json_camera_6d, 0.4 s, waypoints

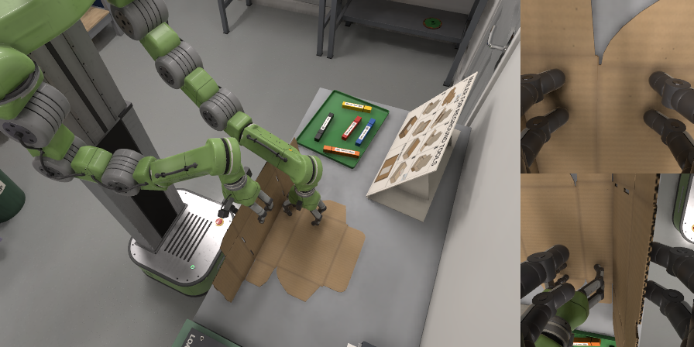R -24 98 1001, 23 54 81, -88 -25 41, 60, tips 18 -38 147, 18 38 147, -18 38 147, -18 -38 146. L 143 129 1204, 8 55 83, 89 33 -31, 66, tips 18 41 147, 18 -42 146, -18 -42 147, -18 41 147. Base. Camera 1900, -9 -55 -83
{"right": {"position": [-0.024, 0.098, 1.001], "rotation": [-0.423, 0.807, -0.413, -0.876, -0.248, 0.414], "gripper": 0.060, "thumb": [0.018, -0.038, 0.147], "index": [0.018, 0.038, 0.147], "middle": [-0.018, 0.038, 0.147], "ring": [-0.018, -0.038, 0.146]}, "left": {"position": [0.143, 0.129, 1.204], "rotation": [0.443, -0.765, 0.468, 0.892, 0.328, -0.309], "gripper": 0.066, "thumb": [0.018, 0.041, 0.147], "index": [0.018, -0.042, 0.146], "middle": [-0.018, -0.042, 0.147], "ring": [-0.018, 0.041, 0.147]}, "base": [0.000, 0.000, 0.000]}

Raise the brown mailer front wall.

{"right": {"position": [-0.086, 0.094, 1.054], "rotation": [-0.423, 0.807, -0.412, -0.874, -0.243, 0.421], "gripper": 0.059, "thumb": [0.018, -0.038, 0.147], "index": [0.018, 0.036, 0.147], "middle": [-0.018, 0.036, 0.147], "ring": [-0.018, -0.037, 0.146]}, "left": {"position": [0.141, 0.131, 1.211], "rotation": [0.440, -0.767, 0.467, 0.894, 0.322, -0.312], "gripper": 0.067, "thumb": [0.018, 0.041, 0.147], "index": [0.018, -0.043, 0.147], "middle": [-0.018, -0.040, 0.147], "ring": [-0.018, 0.042, 0.147]}, "base": [0.000, 0.000, 0.000]}
